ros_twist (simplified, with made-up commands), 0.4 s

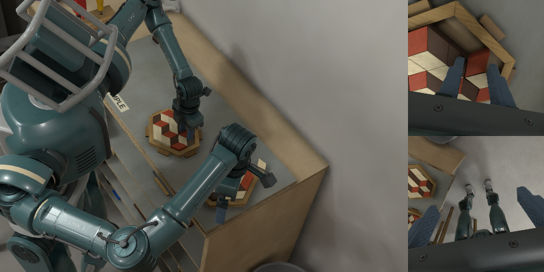R 476 -69 396, 0 0 -100, 0 -100 0, 110. L 273 365 52, 0 1 -100, 76 -65 -1, 34. Base. Camera 532 -825 1527, -10 63 -77, 96 26 8

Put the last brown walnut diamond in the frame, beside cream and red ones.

right_twist: {linear: {x: 0.000, y: 0.000, z: 0.000}, angular: {x: 0.00, y: 0.00, z: 0.00}}
right_gripper: {position: 0.110}
left_twist: {linear: {x: -0.003, y: 0.005, z: 0.041}, angular: {x: 0.00, y: 0.00, z: 0.02}}
left_gripper: {position: 0.034}
cmd_vel: {linear: {x: 0.000, y: 0.000}, angular: {z: 0.000}}
